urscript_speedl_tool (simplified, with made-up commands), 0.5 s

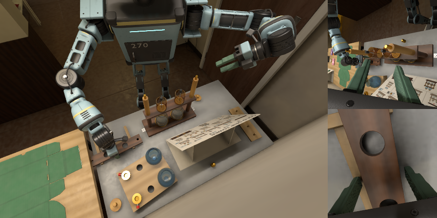R -276 861 242, 0 100 0, 48 0 -88, 76. L 247 456 489, -76 64 10, 64 75 13, 42. Base. Camera 1604, 0 86 52, 100 0 0

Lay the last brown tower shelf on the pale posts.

right: speedl(in_tool([0.000, 0.000, 0.001, 0.01, -0.01, 0.00]), a=5)
right: rq_move(192)
left: speedl(in_tool([0.000, 0.000, 0.000, 0.00, 0.00, 0.00]), a=5)
left: rq_move(158)
set_base([0.000, 0.000, 0.000])
